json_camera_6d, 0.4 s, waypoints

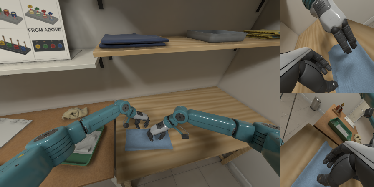R 92 265 552, 2 79 61, -100 4 -2, 29, tips 15 25 125, 21 69 126, 4 69 125. L 12 215 614, 1 82 58, -95 19 -25, 29, tips 15 -25 124, 21 -69 125, 4 -69 125. Base. Head -12 38. Camera 631, 0 -79 -62
{"right": {"position": [0.092, 0.265, 0.552], "rotation": [0.037, 0.613, -0.789, -0.999, 0.036, -0.019], "gripper": 0.029, "thumb": [0.015, 0.025, 0.125], "index": [0.021, 0.069, 0.126], "middle": [0.004, 0.069, 0.125]}, "left": {"position": [0.012, 0.215, 0.614], "rotation": [0.317, 0.542, -0.778, -0.948, 0.194, -0.252], "gripper": 0.029, "thumb": [0.015, -0.025, 0.124], "index": [0.021, -0.069, 0.125], "middle": [0.004, -0.069, 0.125]}, "base": [0.000, 0.000, 0.000], "head": [-0.209, 0.664]}

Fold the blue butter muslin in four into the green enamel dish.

{"right": {"position": [0.068, 0.280, 0.553], "rotation": [0.047, 0.615, -0.788, -0.999, 0.011, -0.051], "gripper": 0.029, "thumb": [0.015, 0.025, 0.125], "index": [0.021, 0.069, 0.126], "middle": [0.004, 0.069, 0.125]}, "left": {"position": [0.035, 0.228, 0.619], "rotation": [0.123, 0.605, -0.787, -0.992, 0.087, -0.088], "gripper": 0.029, "thumb": [0.016, -0.025, 0.124], "index": [0.021, -0.069, 0.126], "middle": [0.004, -0.069, 0.125]}, "base": [0.000, 0.000, 0.000], "head": [-0.212, 0.664]}
